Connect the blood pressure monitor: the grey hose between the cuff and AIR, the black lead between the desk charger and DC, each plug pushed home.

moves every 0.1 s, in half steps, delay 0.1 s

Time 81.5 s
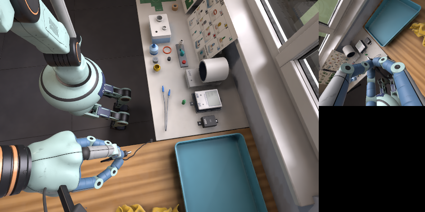C571 R475590252563576513429564472003t500496645i510504647m488505647e420562328

R446568444503510497500
R448578448503508497500
R453586455506506498500
R457594460507506497500m522493487
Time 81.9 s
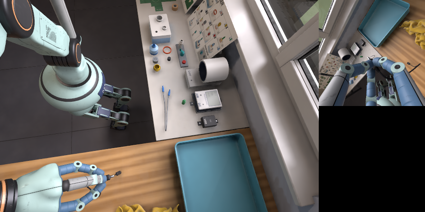C571 R464606240566574511429567478003t500496645i510504647m488505647e417564321

R463598464507506497500
R466606471509504496500t500503498
R473608477509502496500
R479608481507500497500
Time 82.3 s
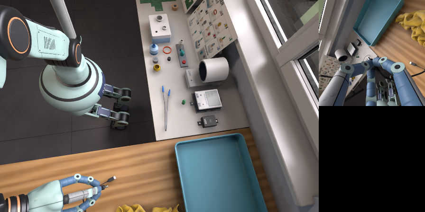C571 R456629233569571514431571485003t500496645i510504647m488505647e415569311

R486610487507498497500
R492612490507498497500m522494487
R497610493506496498500
R502612495504496498500
